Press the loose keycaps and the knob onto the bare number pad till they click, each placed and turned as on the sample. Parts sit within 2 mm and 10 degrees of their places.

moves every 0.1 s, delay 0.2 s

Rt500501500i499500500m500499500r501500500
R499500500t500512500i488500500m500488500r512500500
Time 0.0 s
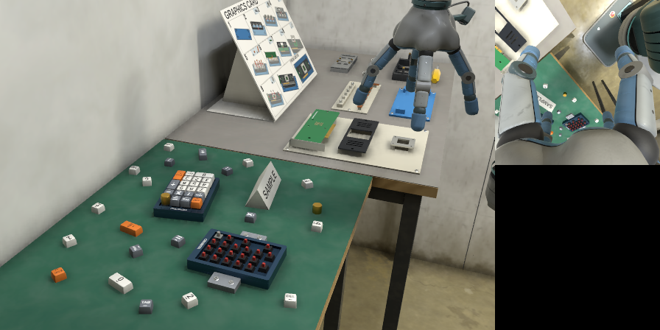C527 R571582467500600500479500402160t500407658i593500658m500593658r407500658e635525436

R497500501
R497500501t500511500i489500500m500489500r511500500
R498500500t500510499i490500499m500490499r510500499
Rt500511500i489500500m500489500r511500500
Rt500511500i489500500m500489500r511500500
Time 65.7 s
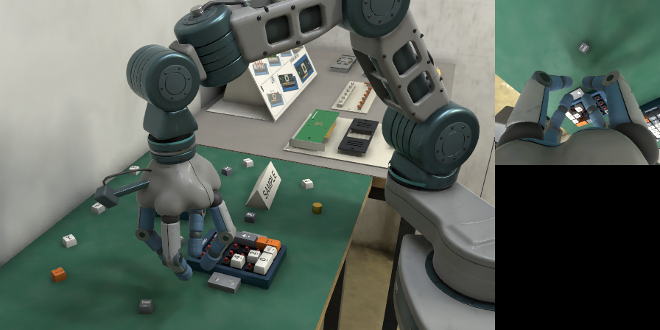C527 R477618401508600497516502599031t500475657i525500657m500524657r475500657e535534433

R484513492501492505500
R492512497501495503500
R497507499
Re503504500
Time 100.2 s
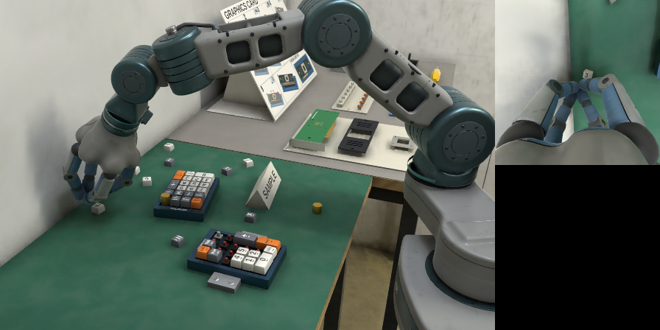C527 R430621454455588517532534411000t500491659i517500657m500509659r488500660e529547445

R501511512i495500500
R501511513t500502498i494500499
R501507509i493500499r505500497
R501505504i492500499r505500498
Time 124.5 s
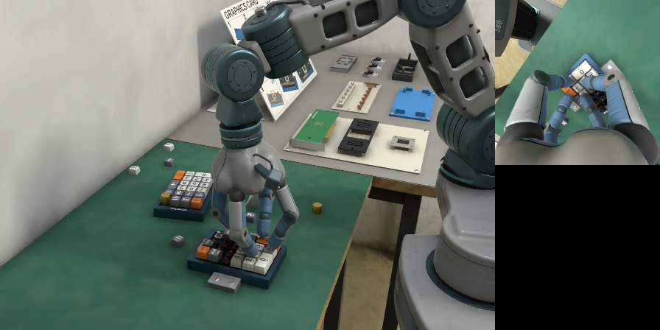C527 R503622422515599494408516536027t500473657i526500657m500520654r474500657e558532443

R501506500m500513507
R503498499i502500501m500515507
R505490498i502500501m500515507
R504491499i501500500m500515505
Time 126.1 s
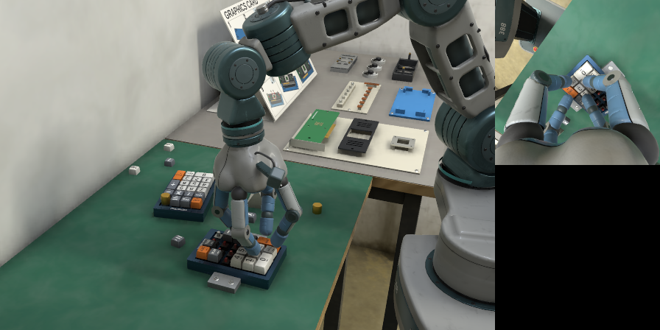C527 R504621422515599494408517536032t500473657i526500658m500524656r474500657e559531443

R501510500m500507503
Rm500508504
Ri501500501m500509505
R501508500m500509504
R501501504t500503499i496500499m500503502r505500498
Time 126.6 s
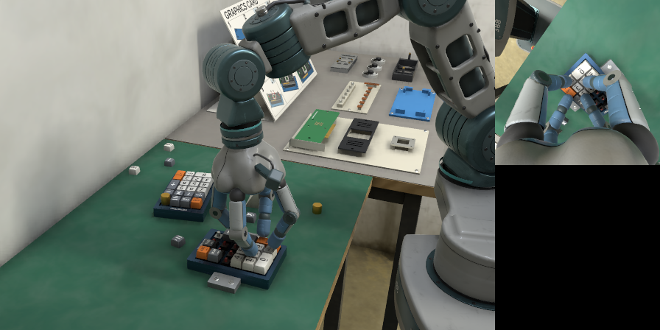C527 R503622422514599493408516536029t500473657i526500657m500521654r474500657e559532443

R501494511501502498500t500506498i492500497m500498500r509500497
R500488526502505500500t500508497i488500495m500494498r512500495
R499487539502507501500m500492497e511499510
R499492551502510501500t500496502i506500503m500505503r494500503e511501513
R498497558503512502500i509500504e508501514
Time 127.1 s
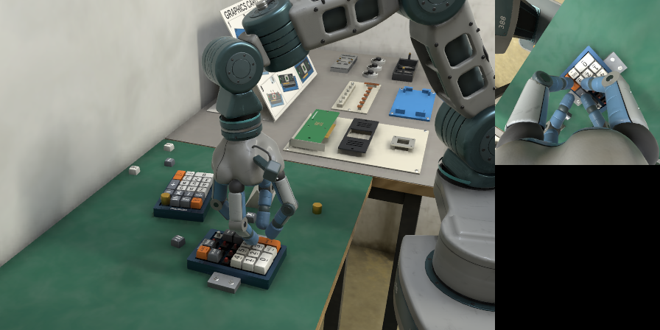C527 R503619427515599494409516539023t500478655i520500655m500521655r481500655e560531445

R497500561503512502500e507502515
R498500561503513503500
R498500561503513503500
R498500561503513503500r499500500
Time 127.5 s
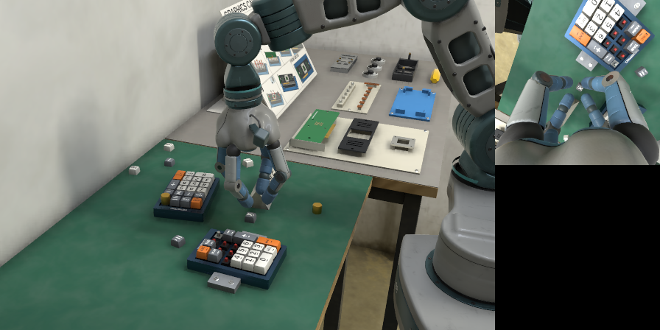C527 R503617448512599495415513552028t500476657i523500657m500523657r477500657e564532451

R497500561503513503500
R498500560503513503500
R498501557503512503500e496511520
R498503552503512503500
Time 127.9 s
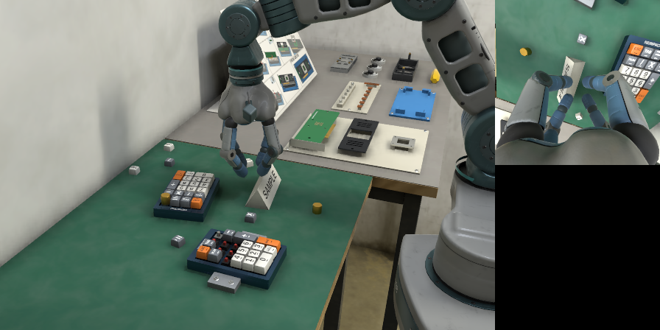C527 R501617478506600497428507569031t500475657i525500657m500525658r475500657e564533460

R498507543502512503500
R497511532502510502500
R498513520502507502500
R500512510502505502500
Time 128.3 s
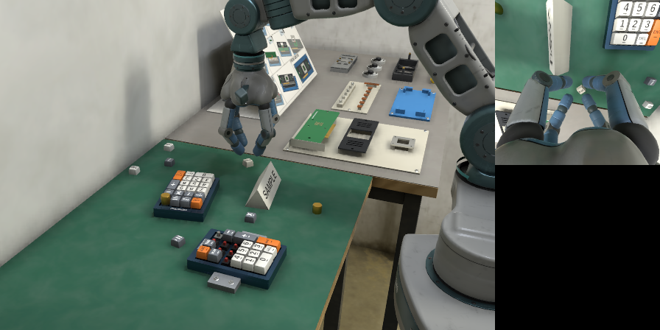C527 R501618500502600498442503581032t500475657i525500657m500525658r475500657e562538468

R501508504501503501500
hold
hold
hold
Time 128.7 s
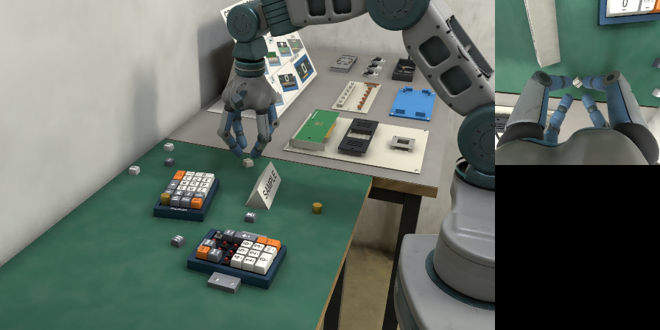C527 R500623506500600500449500586032t500475657i525500657m500525658r475500657e561540471

R500510499500498500500m500499500r501500500
R499519499500496500500t500503499i495500498m500494498r506500498
R499517500t500505500i496500500m500495500r505500500
R500508500i491500500m500495500
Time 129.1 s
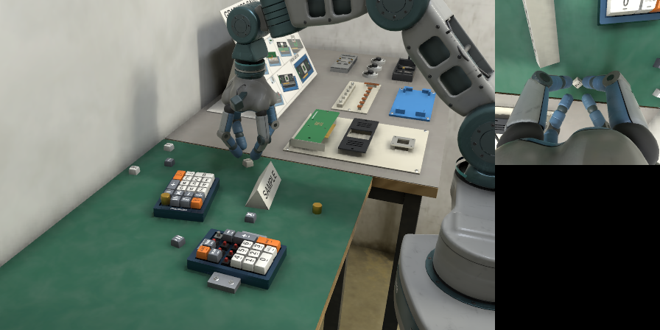C527 R500625506500600500448500585032t500475657i525500657m500525658r475500657e560540471

Rt500504501i498500501m500497501r503500501
R500501500t500504500i496500500m500496500r504500500
Rt500505500i497500500m500496500r505500500
Rt500503498i495500498m500495498r505500498
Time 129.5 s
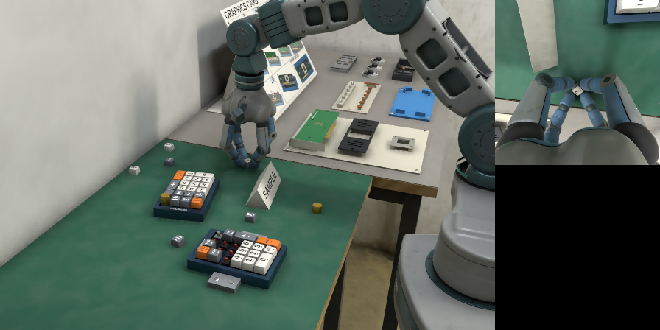C527 R500630506500600500446500584021t500479657i519500657m500520657r480500657e559541472

Rt500506497i490500496m500491496r509500496
Rt500507496i487500494m500488494r511500494
Ri489500495
hold
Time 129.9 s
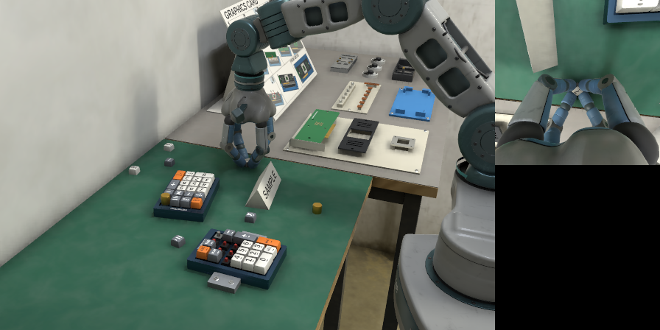C527 R500630506500600500446500584013t500484656i516500657m500516657r484500657e559541472

R500498500
R500490498500498500500
R500482495500494500500
R499475485500486500500
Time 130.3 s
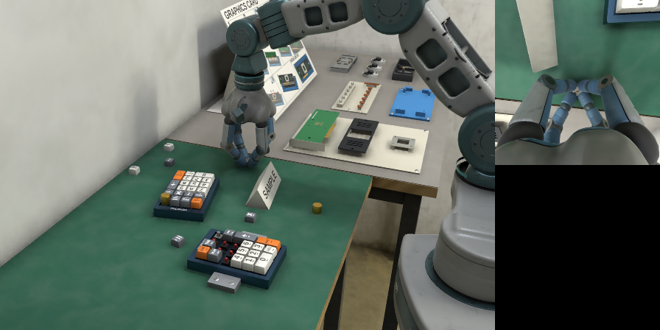C527 R500630506500600500446500584012t500484656i515500656m500515656r485500656e559541472

R497472473500479500500e508490485
R495479459500471500500e508490480
R495490448500466499500e506490477
R495497443500464499500e505490476
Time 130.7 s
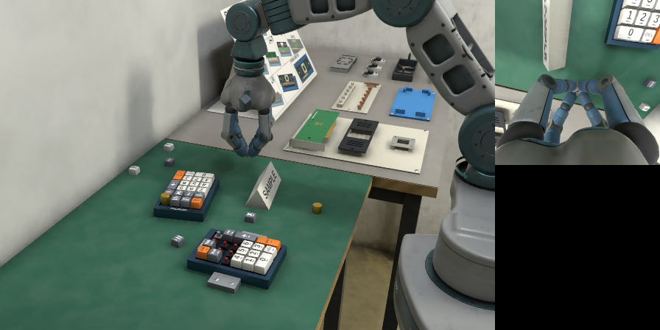C527 R500621502500600500434500575012t500484656i515500656m500515656r485500656e562537468

R494499441500463500500e504492477
R495500441499463500500
R494500442499463499500
R494500442499463499500
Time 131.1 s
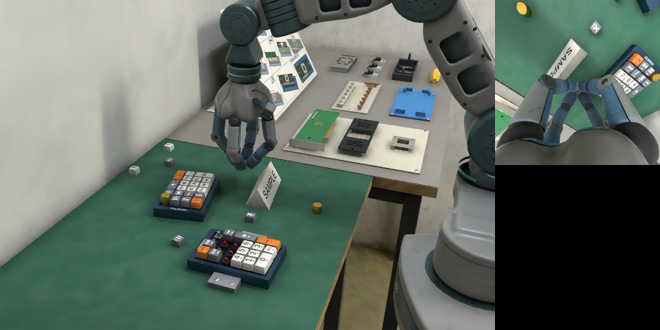C527 R497617476500600501404499527012t500484656i515500656m500515656r485500656e565533457

R495500442499463500500
R495500442500464500500
R494500443500464500500e492501482
R494500445499463499500e491503484
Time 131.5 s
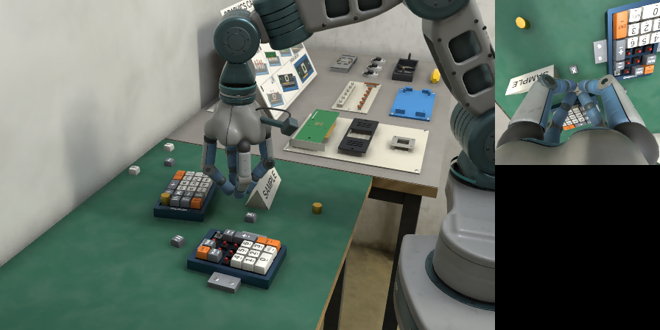C527 R495617451500600500404500471012t500484656i515500656m500515656r485500656e564530449

R495501450499464500500e489502486
R496503458499466500500e490502488
R497505467500471500500
R498506477500479500500
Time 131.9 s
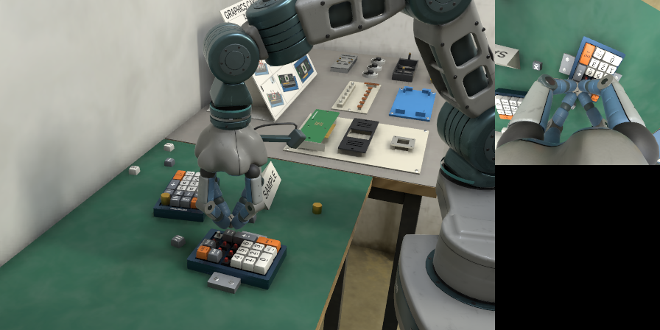C527 R493617427500600500433500425012t500484656i515500656m500515656r485500656e560531442

R498508486500486500500
R499505494499493500500
Rt500505498i489499495
hold
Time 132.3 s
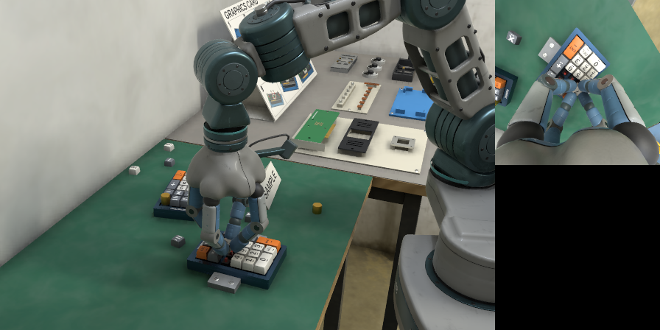C527 R492620416500600500462501407012t500484656i515500656m500515656r485500656e556532438

hold
R500503500t500504498i492499496m500492496r507499497
R500504501t500501500i497500499m500497499r502500499
R500503501t500499500i501500500m500501500r499500500
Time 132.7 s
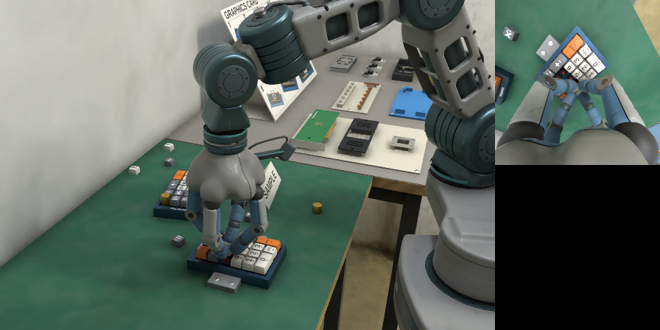C527 R492620416500600500464500407012t500484656i515500657m500515656r485500656e556532438

R500501500t500497500i503500500m500503500r497500500
Rt500496500i504500500m500504500r496500500
R501498499t500500499i500500499m500500499r500500499
R505495498499500496500t500494500i507500500m500507500r494500500
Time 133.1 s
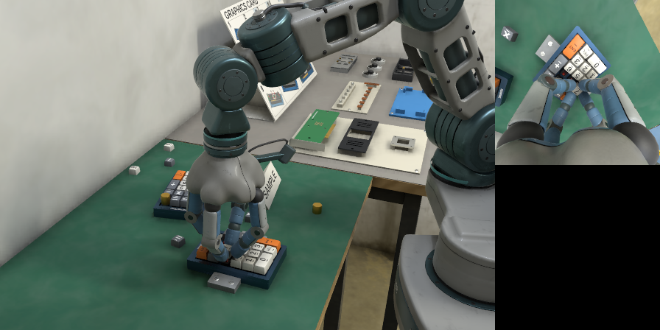C527 R492622416500600500464500407015t500483657i517500657m500517657r483500657e556532438

R509493496497500491500t500494500i507500500m500507500r493500500
R510495496496500489500t500493501i507500501m500508501r493500501
R510499497496500490500i504500501
R506502499497500494500r498500501
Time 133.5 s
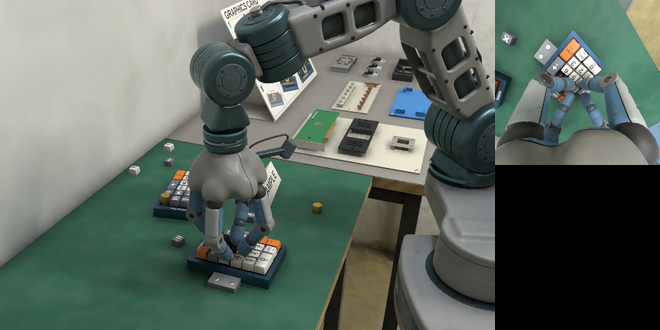C527 R494620415506600498464500407025t500478656i522500657m500522657r478500656e555532439

R502504500i502500500
R500505500
R498506501i501500500
R497508501
